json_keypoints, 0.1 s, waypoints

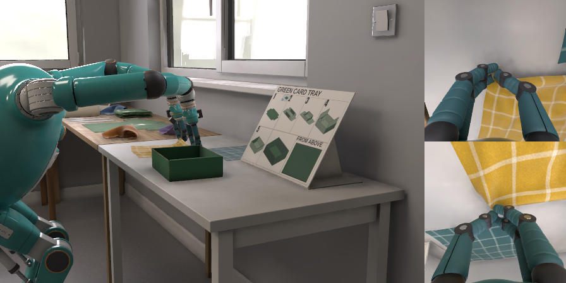R 661 -57 29, 21 -3 -98, 14 99 0, 0, tips 0 -4 145, 12 5 147, -12 1 147. L 661 121 30, 22 0 -97, -1 -100 0, 0, tips 0 5 146, 12 -3 147, -12 -5 148. Base. Camera 26 -1835 365, 36 92 -17, 93 -37 -1
{"right": {"points": [635.6, -52.9, 145.9, 659.4, -66.4, 28.6, 662.1, -46.6, 28.6], "thumb": [0.0, -3.9, 145.4], "index": [11.5, 5.0, 147.2], "middle": [-11.5, 1.2, 147.0]}, "left": {"points": [634.4, 121.3, 147.2, 661.2, 111.1, 30.2, 661.4, 131.1, 30.2], "thumb": [0.0, 4.5, 145.7], "index": [11.5, -2.9, 146.6], "middle": [-11.5, -4.9, 147.7]}, "base": [0.0, 0.0, 0.000]}

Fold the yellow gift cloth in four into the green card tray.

{"right": {"points": [635.4, -53.5, 145.0, 659.9, -66.9, 27.8, 662.7, -47.1, 27.9], "thumb": [0.0, 7.1, 139.8], "index": [11.5, -4.8, 143.0], "middle": [-11.5, -8.6, 142.1]}, "left": {"points": [633.9, 121.1, 146.4, 661.7, 110.9, 29.7, 661.8, 130.9, 29.7], "thumb": [0.0, -6.9, 140.1], "index": [11.5, 5.8, 143.3], "middle": [-11.5, 5.9, 142.8]}, "base": [0.0, 0.5, 0.000]}
